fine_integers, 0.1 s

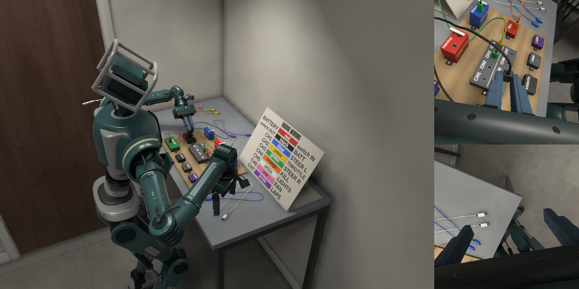R 259 -417 205, -1 1 -100, -81 -58 0, 110. L 377 202 133, 3 -78 -62, -98 -15 15, 13. Base. Camera -169 -1259 1109, 35 74 -57, 90 -43 -1
25935,-41721,20505,-27934,14314,121,11000,37660,20181,13268,18450,-14653,7386,1273,0,0,0

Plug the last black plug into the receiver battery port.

25976,-41715,20470,-27935,14316,122,11000,37183,19116,9946,16870,-16410,8097,0,-5,-4,-1
